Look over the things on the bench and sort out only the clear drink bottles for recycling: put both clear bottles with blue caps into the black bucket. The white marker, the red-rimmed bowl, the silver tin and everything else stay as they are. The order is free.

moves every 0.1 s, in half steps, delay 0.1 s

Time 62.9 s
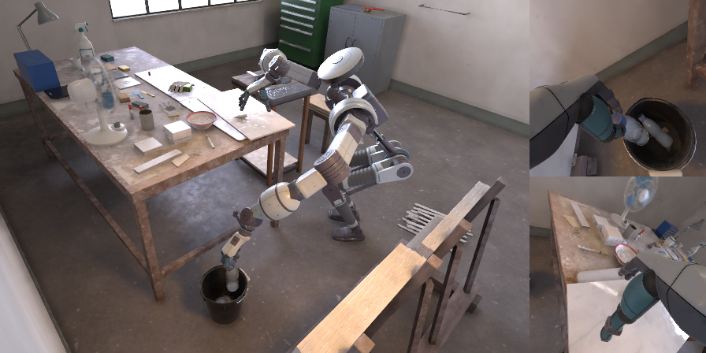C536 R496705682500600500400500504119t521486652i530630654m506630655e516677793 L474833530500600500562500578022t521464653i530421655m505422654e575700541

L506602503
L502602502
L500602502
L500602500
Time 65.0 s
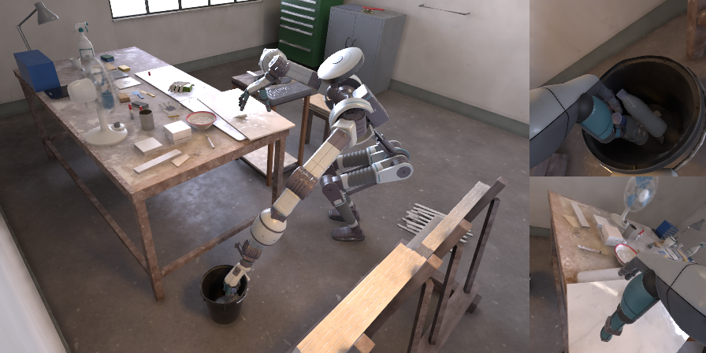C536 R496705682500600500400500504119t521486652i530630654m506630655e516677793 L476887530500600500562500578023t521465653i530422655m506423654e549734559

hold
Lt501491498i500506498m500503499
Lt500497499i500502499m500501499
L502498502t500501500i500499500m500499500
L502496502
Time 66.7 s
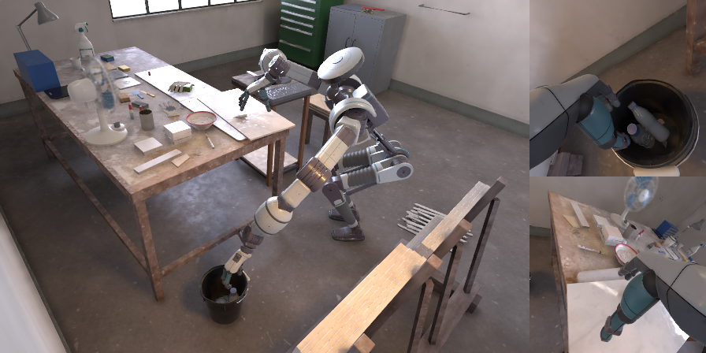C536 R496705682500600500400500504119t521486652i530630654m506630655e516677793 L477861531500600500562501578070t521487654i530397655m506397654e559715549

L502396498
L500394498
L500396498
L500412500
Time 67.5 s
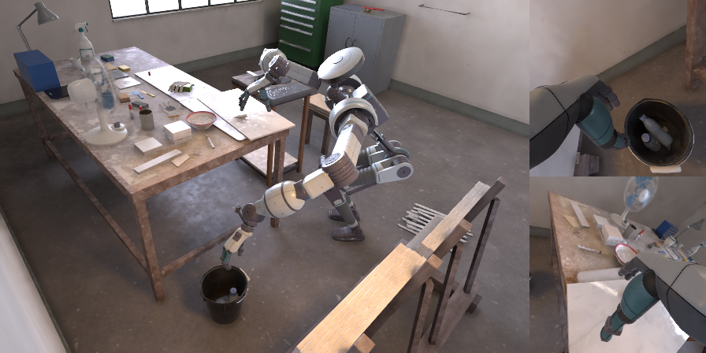C536 R497705682500600500400500504119t521486652i530630654m506630655e516677793 L477828531500600500562500578071t521487654i530396655m506397654e582700538

hold
hold
hold
hold
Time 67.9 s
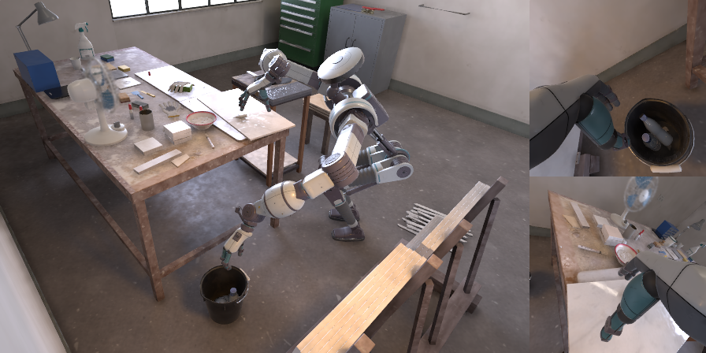C536 R496705682500600500400500504119t521486652i530630654m506630655e516677793 L477828531500600500562500578071t521487654i530396655m506397654e582700538

hold
hold
hold
hold
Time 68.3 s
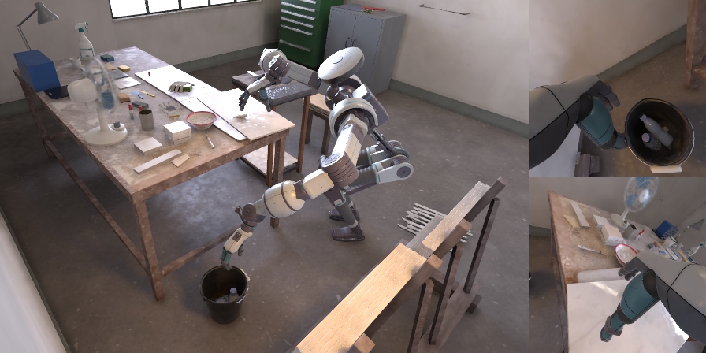C536 R496705682500600500400500504119t521486652i530630654m506630655e516677793 L477828531500600500562500578071t521487654i530396655m506397654e582700538

done
